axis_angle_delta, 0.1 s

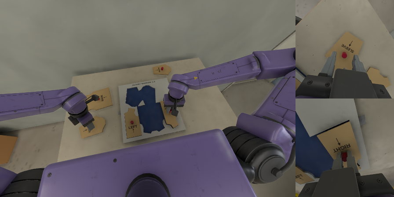R 297 -178 43, -14 3 -99, -18 -98 0, 16. L 298 266 58, -17 20 -97, 77 64 0, 46. Base. Head -11 62. Camera 113 -12 585, 46 -9 -88, -19 -98 0

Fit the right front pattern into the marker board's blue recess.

right position: 0.0 0.0 -0.1; gripper: 0.0
left position: 0.0 0.0 -0.6
base: 0.0 0.0 0.0
